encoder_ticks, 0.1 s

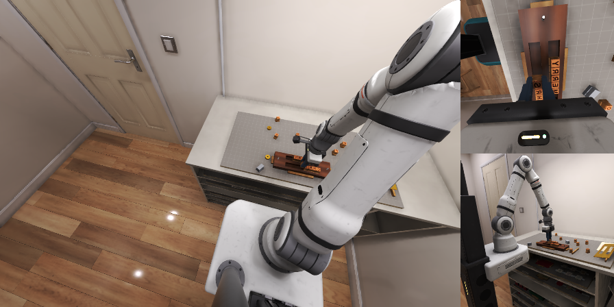R joints 12 23 134 0 23 -103, 423 -79 934, 0 0 -100, 100 1 0, 18. Torso joints 557. Base. Camera -9 168 1574, 52 14 -84, 26 -97 0
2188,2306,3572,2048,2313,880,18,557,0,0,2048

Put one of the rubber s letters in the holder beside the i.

2187,2321,3573,2045,2297,885,0,557,0,0,2048
